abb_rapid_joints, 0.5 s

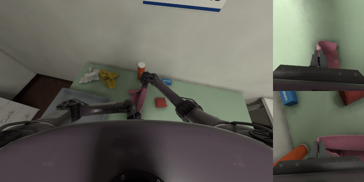R joints 31 8 -43 57 -25 -67 -14, 579 -94 109, 27 -14 -95, -93 24 -29, 4. L joints 34 22 -90 99 -68 -51 140, 226 2 108, -2 -6 -100, 25 97 -6, 3. Torso joints 944. Base. Head 0 62. Camera 120 0 856, 47 0 -88, 0 -100 0
T_ROB_R: MoveAbsJ [31.0,7.6,-42.7,56.9,-24.6,-66.6,-13.7], vmax, fine, tool0;
T_ROB_R: g_MoveTo 4.4;
T_ROB_L: MoveAbsJ [34.4,21.6,-89.8,99.0,-67.6,-51.4,140.1], vmax, fine, tool0;
T_ROB_L: g_MoveTo 3.2;
Set_torso [943.9];
Set_base [0.0,0.0,0.0];
Set_head [0.0,62.0];

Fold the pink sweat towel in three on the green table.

T_ROB_R: MoveAbsJ [30.8,9.2,-36.7,44.4,-28.8,-54.1,-19.2], vmax, fine, tool0;
T_ROB_R: g_MoveTo 0.0;
T_ROB_L: MoveAbsJ [30.8,8.0,-94.3,79.7,-57.9,-53.8,132.9], vmax, fine, tool0;
T_ROB_L: g_MoveTo 0.0;
